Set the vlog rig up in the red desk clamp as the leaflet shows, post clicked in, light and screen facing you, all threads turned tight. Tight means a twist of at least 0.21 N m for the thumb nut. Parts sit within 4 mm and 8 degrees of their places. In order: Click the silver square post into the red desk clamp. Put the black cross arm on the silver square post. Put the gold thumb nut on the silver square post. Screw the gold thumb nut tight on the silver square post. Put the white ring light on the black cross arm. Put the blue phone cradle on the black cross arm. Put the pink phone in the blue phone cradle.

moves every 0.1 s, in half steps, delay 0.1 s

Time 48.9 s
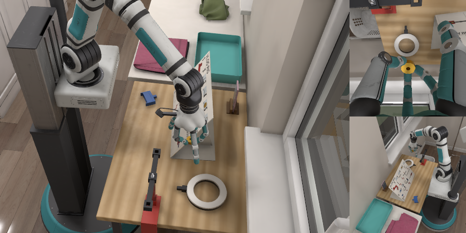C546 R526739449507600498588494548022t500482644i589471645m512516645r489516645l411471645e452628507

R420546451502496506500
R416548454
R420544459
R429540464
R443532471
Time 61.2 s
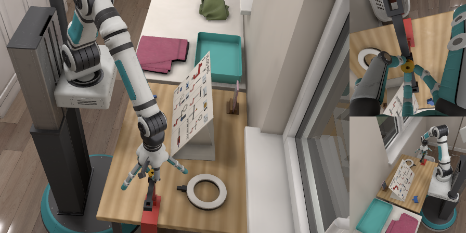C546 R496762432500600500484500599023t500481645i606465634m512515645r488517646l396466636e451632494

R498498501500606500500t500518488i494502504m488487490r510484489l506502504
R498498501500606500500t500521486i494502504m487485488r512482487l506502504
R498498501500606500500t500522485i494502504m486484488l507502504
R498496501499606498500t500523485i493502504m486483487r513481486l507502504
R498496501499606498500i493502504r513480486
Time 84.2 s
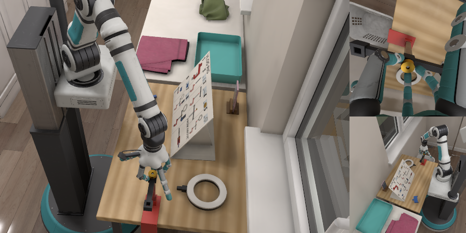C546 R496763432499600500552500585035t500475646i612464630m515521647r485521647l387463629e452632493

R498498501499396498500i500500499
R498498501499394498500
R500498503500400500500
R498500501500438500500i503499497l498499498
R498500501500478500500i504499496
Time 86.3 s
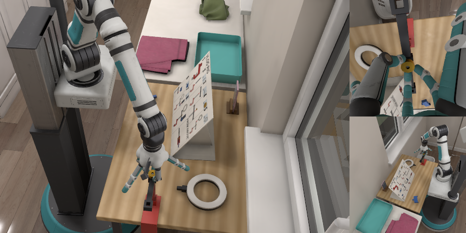C546 R496763432500600500460500592026t500479648i612464630m513517648r487517648l387463629e451632494

R498500501500546500500t500526482i495501504m486480485r514480484l506502505
R498498501500584500500t500528480i494502505m485479484r515478483l508503507
R498498501500604500500t500528480i495502504m483480484r514476482
R498496501500608500500i497501503l506502505
R498496501500608500500t500527481i498501501l506502505
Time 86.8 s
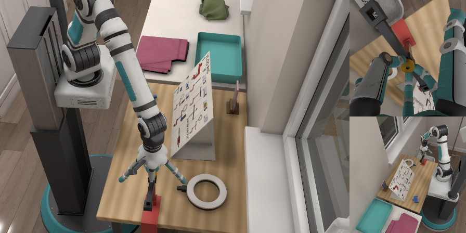C546 R496763432500600500521500598022t500482646i601467639m512515646r491517647l395466636e451632493

R500496500500608500500i499500500l506502504
R500496500500608500500i498501501r512475482l503501502
R498496501500608500500i495502503
R498498501500608500500i494502504
R500498500500610500500
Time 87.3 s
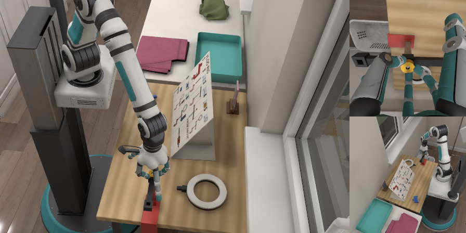C546 R496763432500600500590500544022t500482646i598468640m512515646r490517647l403469642e451632493

R500496500500610500500
R500496500500608500500r512474482l497499498
R498498501500608500500
R498498501499608498500
R497496500499608498500
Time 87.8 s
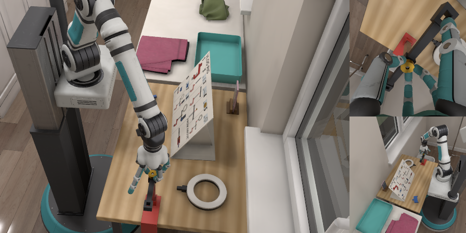C546 R496763432500600500585500448022t500481646i594470644m512515646r490517647l403468642e452632493

R497496500500608500500
R497498500502608499500
R498498501500608500500
R498496501500610500500m483481485r512474482
R498498501500610500500
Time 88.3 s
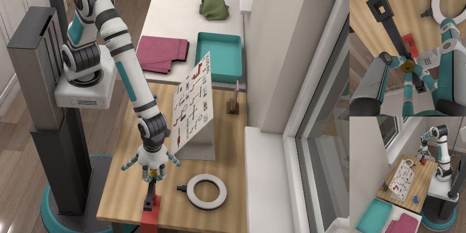C546 R496763432500600500493500400022t500481646i594470644m511515646r490517647l402468641e452632493

R496498501500608500500
R497496502500604500500
R497498502499588498500
R497498502499570498500t501528481m482483485r510473482
R497496502500560500500
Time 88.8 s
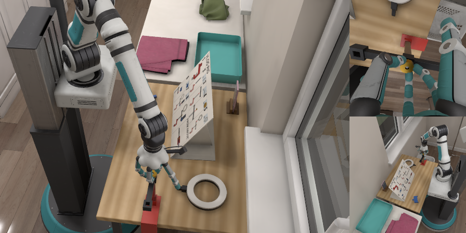C546 R496763432500600500421500439021t500481646i594470644m512513646r491518646l402468641e452632493

R497496502500556500500t501527481m480485485r507471482
R500496503500556500500
R498496501500558500500t501527482m478488486r506469482
R498496501500558500500t501527482m476488485
R498496501499558498500t501527482m475489485r509471481
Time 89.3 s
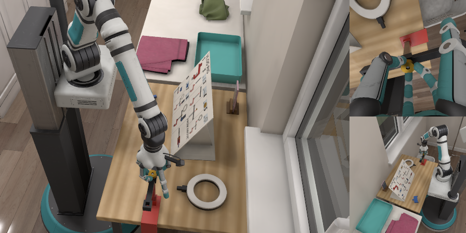C546 R496763432500600500401500487022t500482646i594470644m516511646r491517646l402468641e452632493

R498498501499560498500t502527482m474490485
R496498501500556500500t502527482
R497498502500536500500t502526482m472492486r508469480
Rt502525483m475496488r509467479
R499496508t502525483r509466478
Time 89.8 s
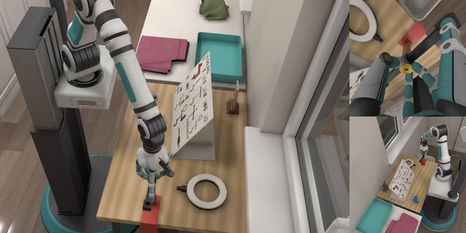C546 R496763431500600500405500532019t500483645i594470644m513507644r491519647l402468641e451632493

Rt502525483m475498489
R500498503t502525483r509466477
Rt503525483m474499488
Rt503525483r508467479
Rt503524483m475499489r508466478
Rt502521486m481496490r508470482
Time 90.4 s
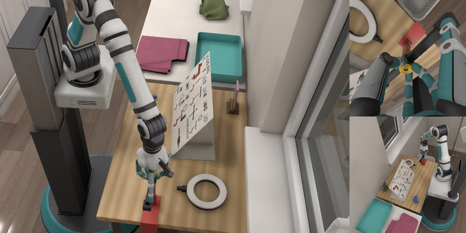C546 R496763431500600500405500533019t500484645i594470644m512508644r489519647l402468641e452632493

R500498510t501509495m494498497r505487494l499500500
R501498512500502500500t500499500m501500500r501500500
R501498512m500501500r500501500
R500498510500502500500r498500500
Rt500500499m497502500r498500500l501500501
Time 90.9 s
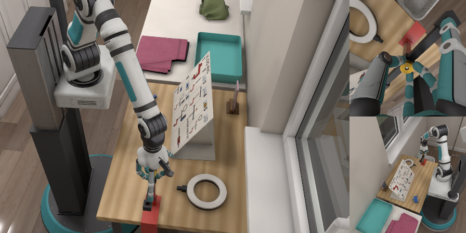C546 R496763432500600499406500534025t500481646i594470644m517508645r490521647l401468641e451632493

Rt500499499m498503499r497501499
Rt500494500i504498497m501508500r495503500l497499498
Rt500492500i510497493m499512500r495502499l492497494
Rt500493501i514495490m499513501r497500500l494498495
R498498501500496500500t500498501i512496491m498510501l490497492
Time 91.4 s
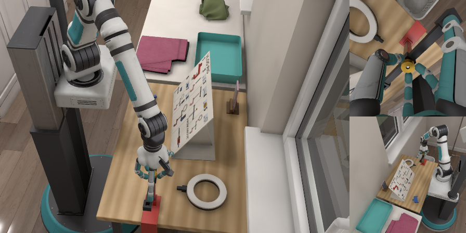C546 R496763432500600499406500534037t500473646i601467638m517519645r485523647l397466637e451632494

R498498501500466500500i510497492m499503501l492497493
R498498501500424500500i507498494l493498493
R498498501500400500500
R498500501500396500500l497499497
R498500501500396500500l498499498
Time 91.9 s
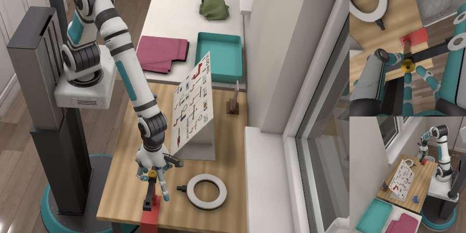C546 R496763432500600499402500479037t500474646i612464630m516522646r485522647l391465633e451632494

R498498501500396500500
R498498501500418500500l496499496
R498498501500460500500
R498498501500490500500
hold
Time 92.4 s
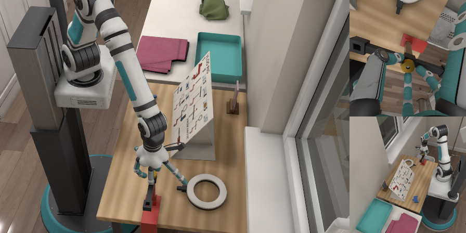C546 R496763432500600500436500423037t500474646i612464630m516522646r485522647l390464632e451632494

hold
R500500500t500503500m499498500r502497500l497499497
R499500498t500507500m497495500r504494500
Rt500510500m495492500r506491500
Rt500505500m494492500r503495500
R498498501500502500500t500499499m497496500
R498498501500506500500t500507496m497497497r504494496l498499498
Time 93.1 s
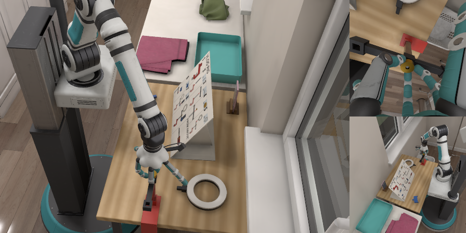C546 R496763432500600500435500424025t500480648i612464630m512517647r488517648l390464632e451632493

R498500501502520499500t500519490i496501504m492490492r510486491l501500500
R498500501502536499500t500524487i494502505m489486489r512483488l504501503
R498498501500546500500l506502505
R500498500498548501500t500524485i494502505m485485488r510480487l505502504
R499498498500548500500t500526483i494502505m481484486r509477486l503501502
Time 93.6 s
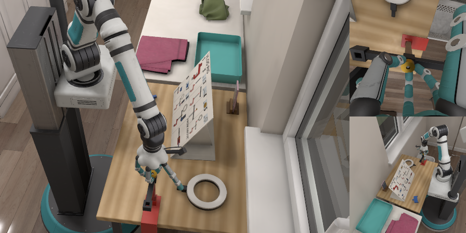C546 R496763432500600500420501440023t500481646i607465634m515515646r492517647l396466637e451632493

R499498498500548500500t500528481i494502505m479482484r509474484
R497496502500548500500t500525483i494502504m482486487r507475485l501500500
R498496504500548500500t500528481i495501503m482486486r508473483
R498496504500548500500i497501502m481487486r506471482
R498496504500544500500t501527482i496501503m480489487r504470483
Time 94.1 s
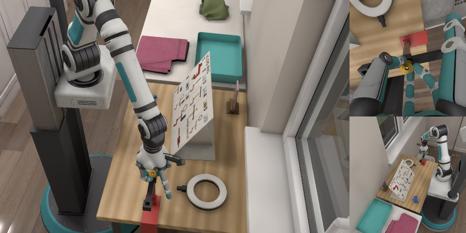C546 R496763432500600500402500480021t500482646i599468640m514511645r495519646l404469643e452632493

R496496505500530500500t501527482i496501502r502468483
Rt501526482i498501501m479491487r501467482
Rt502527481i501500499m478492487r499466482
Rt502527481i499501500m479493488
R499496506500500500500t502526482i497501501m483494490r501466481
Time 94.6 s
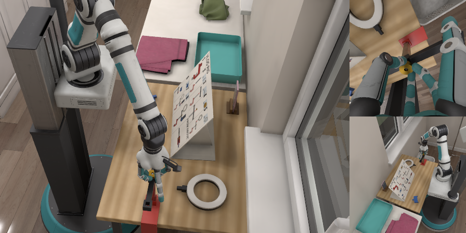C546 R496764431500600500400500501018t500483645i596469642m511509643r496519646l406469643e452632493

Rt502526482m485494492
Rt502525482i496501502m486494492r502466480
R500498510t502525482i496501502m487495492r503465479
Rt502522485i497501501m490495493r507469481l496499497
R499496513t501510495i500500499m495498498r504488495l498499499
R499496516t500499500i503499499m500501500r500500501l499500500
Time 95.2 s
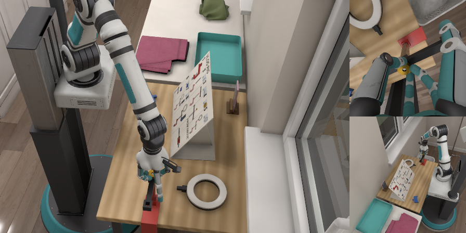C546 R496763430500600500400500501016t500484645i590471645m508509643r493519646l406469644e452633492

R499496516501502502500r499500500
Rt500500499m499501499r498499499
Rt500501499r497499499
R497500510502500499500t500499499i503499498m498502499r496500499l497499498
Rt500494500i507498495m500507500r493502500l493498496
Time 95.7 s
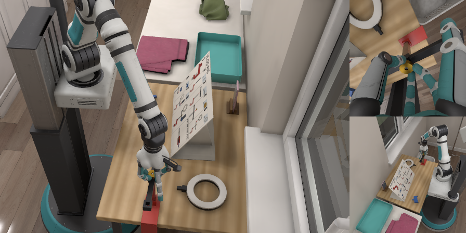C546 R496763431500600500400500502024t500481646i593470644m513511645r495523647l405469643e452632493

Rt500493500i511496493m501509501r492502500l490497493
R498498504t500493500i513496491m501510501r492500500
Rt500499501i514495489m501507502r496496500l488496489
R498498501t500505500m501503501r501493500
R497498502t500510501m502501501r505492500
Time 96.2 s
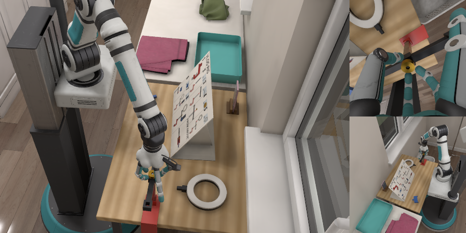C546 R496763432500600500400500503038t500473646i607465634m515522646r485522646l395466636e451632493

Rt500508500m500499500r504495500
Rt500508496i498501502m494491497r505494496l497499497
R497500502t500516489i494502505m489484492r509488491l500500499
R497500502500502500500t500524481m485479486r513482485l502501502
Rt500525482i494502505r513482486l504501503
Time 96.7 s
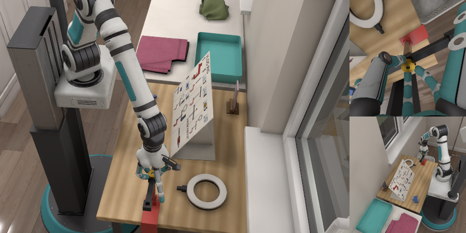C546 R496763432500600500400500502024t500480646i610464631m512517645r489516646l393465634e451632493

R498496501500502500500t500523486i494502505m489484490r511483489l504501503
Rt500525484i494502505m488482488r511482487l504501503
R497496500500502500500i494502504r511481487l505501503
R497496500500514500500i494502504
R497496500500528500500i494502504
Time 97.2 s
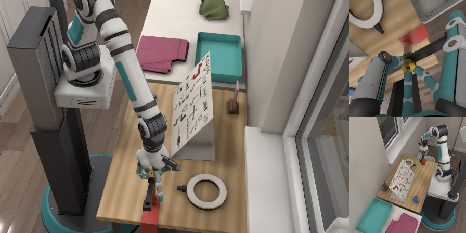C546 R496763432500600500400500504022t500481645i601467638m511517644r490515645l399467639e452632493

R497496500500536500500i493502504l504501502
R497496500500540500500i494502503r509480487l505502503
R496496498498540501500m484484487r506479487l505502503
R496496498498540501500i496501502m482485487r504478488l504502502
R497496500500528500500
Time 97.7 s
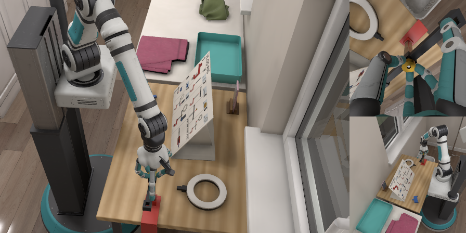C546 R496763433500600500406500533023t500481645i592470644m515514644r493517645l406469643e452632493

Ri497501501m484488488r505476486l503501501
Rm484488489l503501501
Rr504475486
hold
Rt501525483m483489488r503474485
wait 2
Rt501525483m483490489r503473485
hold
Rt501525483r502472484
R498496504500514500500
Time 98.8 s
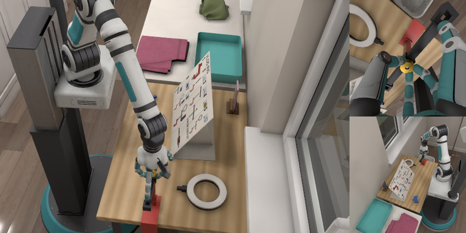C546 R496763432500600500410500544021t500481645i589471645m513513644r492517645l411471645e452632493

R498496504500530500500t501525483m484490489
R499498506500526500500t501525483m484491490r501471484
Rt501525483
Rt502525483m484492490r501470483
Rt502525483
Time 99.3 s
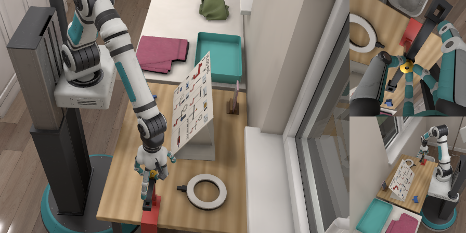C546 R496763432500600500417500556021t500481645i589471645m512512644r492518645l411471645e451632493

R501496504500504500500t502525483m484493491r500469483
R501496504500516500500t502525483
R501498504500530500500t502526483
R500498503500526500500t502525483m483494491r500468482
Rt502524484m480493489r510477484
R495498506t502522485m477489486r514492492
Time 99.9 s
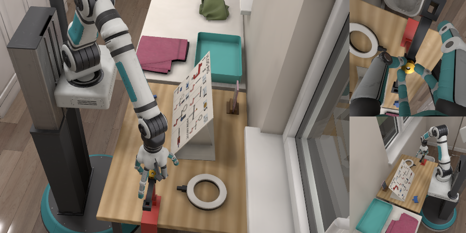C546 R496763432500600500425500566021t500484644i589471645m515514645r482496637l411471645e452632493

Rt501520487m475487484r514507501
R498496504500500500500t501519487m476486484r511508503
Rt501520487r508505501
R496498505t501520487m476485484r503500500
Rt502519488r504501500
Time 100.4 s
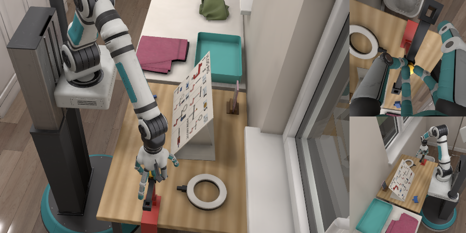C546 R496763430500600500425500566009t500486643i589471645m511517645r497497634l411471645e452633493

Rt502519488m479483484r505500499
Rt502519488
Rt502519487
Rt501513492m488488490r503500499
R499500516501502502500t500503498m497497498r501500500
R498500518503504500500t500499500m500501500r499500500
R497500517503504500500r499501500
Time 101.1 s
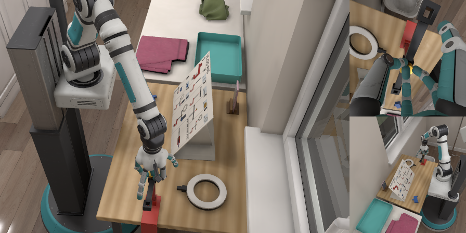C546 R496763430500600499426500567009t500485645i589471645m510515645r498498635l411471645e451632493

Rt500501499m498502499
Rm498501499r499502500
Rt500500498i502500499m500503499r497505502l498499499
R497502507500502500500t500495499i510497495m503507500r492514507l489497494
Rt500492499i513496492m505508500r490517509l484495491
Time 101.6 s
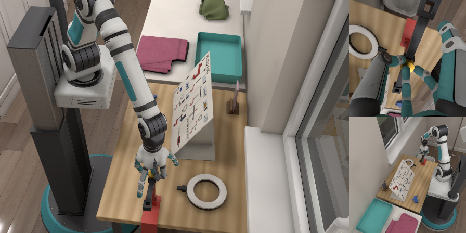C546 R496763432500600500427500568015t500480646i589471645m512518645r496499635l411471645e451632493

Rt500492500i516495490m505505501r488522511l484495490
Rt500495501i514495490m503501501r486525512l487495490
R496500505t500499501i511497492m501498501r485528512l491497493
R495490506i506498495r483530513l494498495
R495476506i504499497r483530512
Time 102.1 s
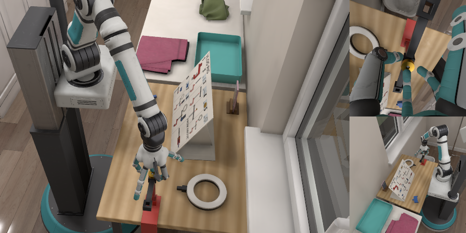C546 R496762432500600500428500569034t500472646i610464632m517524646r489514640l389464631e451631494

R498460504r492513505
R500452500r504493498
R498468501r507487496
Rr506489497l500500499
hold
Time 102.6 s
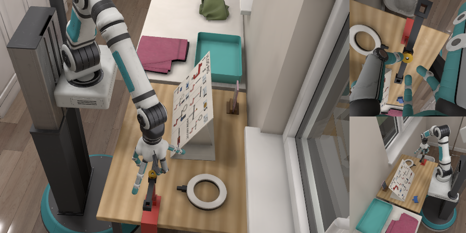C546 R495753432500600500428500569043t500472646i613464629m517523646r481527648l388464630e448629498

R500500500l499500499
hold
hold
Rt500492502m504506502r496505502
Rt500466505i500500499m520527505r480527505
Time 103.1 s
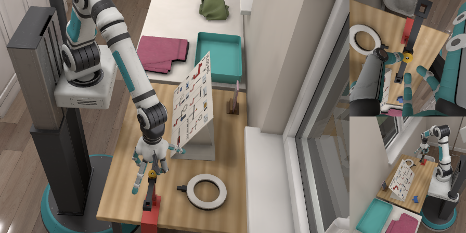C546 R496754432500600500428500569043t500471647i613464629m517524647r483524647l387463629e448629498

Rt500438498m537551497r461553496
Rt500427483m544560486r457559486
Rt500447480m536550477r464549477
Rt500469481
Rt500487490r491513488
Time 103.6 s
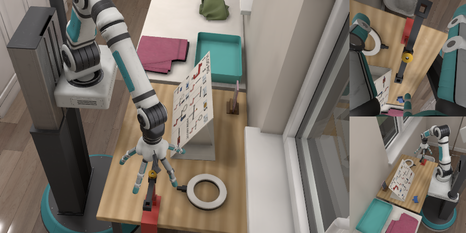C546 R496754432500600500428500569158t500392635i609465633m564588636r436588636l387464629e448629498

hold
hold
hold
R501480502499496498500t500501500i503499496r500499500l501500500
R507462503498488497500t500504503i499500499m497496503r503496503l505501503
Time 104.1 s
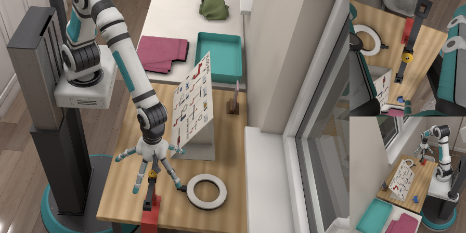C546 R496753432500600500428500569158t500383627i609465633m569595629r431596629l387464629e448629498

R511454505494474495500t500508506i495501501m495493505r505493505l509503505
R513456508491460494500t500510509i493502503m493491507r506492506l511503507
R517456507489452491500t500510509i494502502m494491507r503495504l510503507
R523458508487446492500t500504504i496502501m497496503r503496504l504501502
R527464508485444493500t500504502i497501501m498497502r503496503l503501501
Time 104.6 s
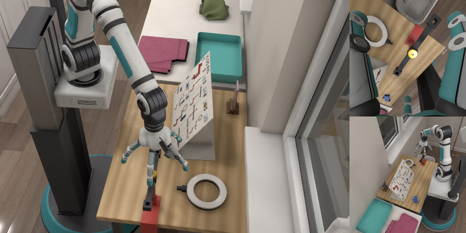C546 R500742433507600493410509542158t500394637i600467637m562586637r437587636l399467637e444626505

R529472509485444496500t500502501i498501501m499498501l502501501
R530482508486446498500
R533490509486446498500
R533496509486444500500
R534502510486444500500
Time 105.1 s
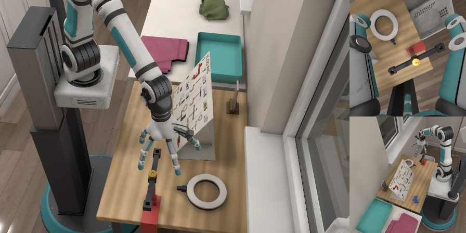C546 R509737435515598485402513485158t500397638i598468638m561583638r440583638l402468638e442624511

R536512509487446502500
R536520509486446505500
R536528509487444506500
R537534511487444506500
R539540510489444508500
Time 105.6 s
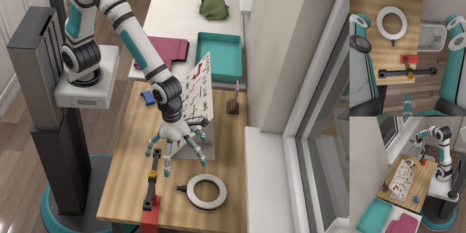C546 R520743438519597482423504437158t500397639i598468638m561583638r440583638l402468638e447626508

R539546510487446509500
R539552510490446510500
R537558511491446511500
R536560509491444511500
R536564509494444512500
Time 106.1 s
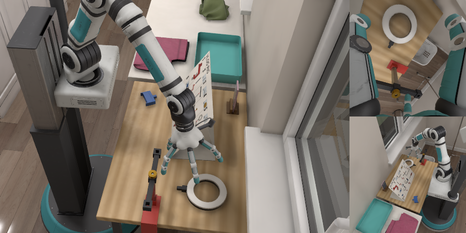C546 R530757440518597483464490407158t500397639i598468638m561583638r440583638l402468638e459632501

R536564509496446512500
R536566509496446512500
R535564508496444512500
R532562507498444514500
R530558508500446514500
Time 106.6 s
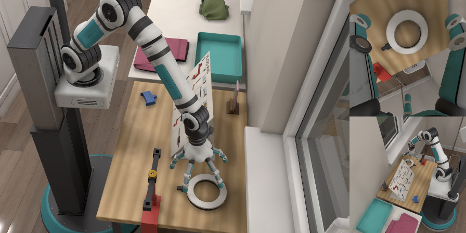C546 R540775442513598488516486402158t500397639i598468638m561583638r440583638l402468638e473643493

R530554508502446513500
R527548508505444514500
R523544506506446513500
R521540505508450511500
R515540504507456510500
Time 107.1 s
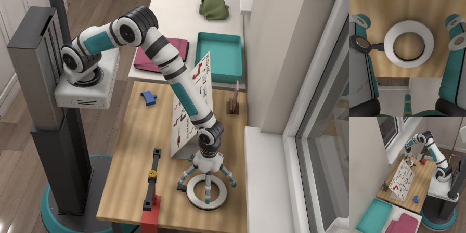C546 R547788444504600496559494419158t500397639i598468638m561583638r440583638l402468638e482653489

R510540503505470507500
R504538502502486503500
R501522502501496502500
R498506501
hold
